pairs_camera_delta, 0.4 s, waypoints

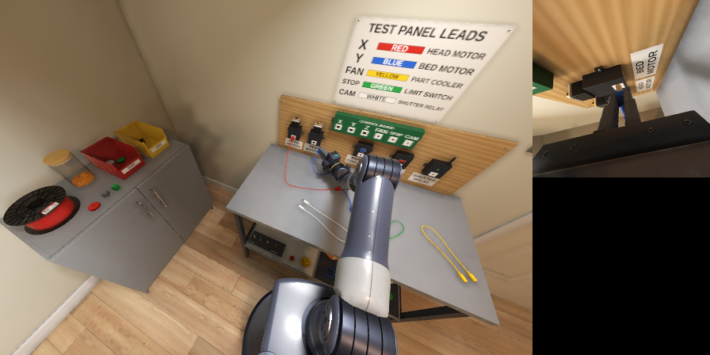R 291 -142 947, -37 -71 60, 0 65 76, 12. Base. Camera 1537, 0 -66 -75

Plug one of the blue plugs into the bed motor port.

position x=-8 y=-4 z=+1 rotation rx=+0.5 ry=+0.0 rz=-0.6 grip=-12 | base forward=+0 left=+1 turn_left=+0.0
